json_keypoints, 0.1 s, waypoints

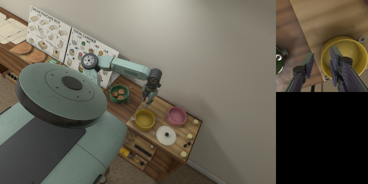R 584 -114 137, 0 0 -100, -33 -94 0, 30. Base. Camera -34 -275 1037, 57 21 -79, 52 -84 15
{"arm": {"points": [583.8, -114.7, 256.6, 592.1, -90.6, 136.7, 575.4, -138.0, 136.5]}, "base": [0.0, 0.0, 0.000]}

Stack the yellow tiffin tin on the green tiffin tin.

{"arm": {"points": [563.0, -106.9, 227.9, 571.1, -82.9, 107.9, 554.6, -130.4, 107.8]}, "base": [0.5, 0.0, -0.001]}
